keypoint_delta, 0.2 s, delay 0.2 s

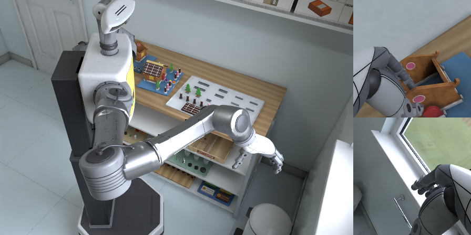R 273 769 605, 0 100 0, 100 0 3, 104, tips 9 -10 133, 25 112 135, 7 113 135, -11 113 131. L -275 1161 1908, 6 99 9, -41 11 -91, 14, tips 15 -29 134, 17 -71 136, 7 -48 73, -11 -45 64. Base. Camera 1265, 3 69 72, 100 -4 0

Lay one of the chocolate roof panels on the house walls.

R500500500t500500500 L500492500497500497501499505t499501500i500498500m500500507r500501507 B500500500
